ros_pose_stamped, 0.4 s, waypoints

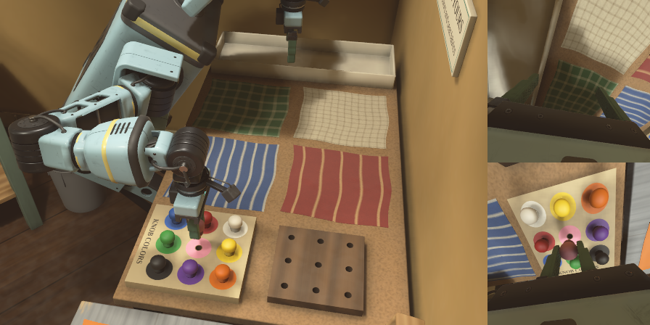R 219 -584 892, 1 1 -100, -14 -99 -1, 31. L 431 29 961, 0 0 -100, 0 -100 0, 110. Base. Camera 346 -1299 1730, -3 74 -67, 100 3 -1
right_pose: {position: {x: 0.2186, y: -0.5835, z: 0.8918}, orientation: {x: -0.997, y: 0.073, z: -0.003, w: 0.005}}
right_gripper: {position: 0.0308}
left_pose: {position: {x: 0.4309, y: 0.0294, z: 0.9615}, orientation: {x: 1.000, y: 0.000, z: 0.000, w: 0.000}}
left_gripper: {position: 0.1100}
base: {forward: 0.0000, left: 0.0000, turn_left: 0.000}

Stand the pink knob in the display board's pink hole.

right_pose: {position: {x: 0.2183, y: -0.5837, z: 0.8725}, orientation: {x: -0.997, y: 0.073, z: -0.002, w: 0.004}}
right_gripper: {position: 0.0261}
left_pose: {position: {x: 0.4311, y: 0.0294, z: 0.9615}, orientation: {x: 1.000, y: 0.000, z: 0.000, w: 0.000}}
base: {forward: -0.0001, left: 0.0000, turn_left: 0.000}
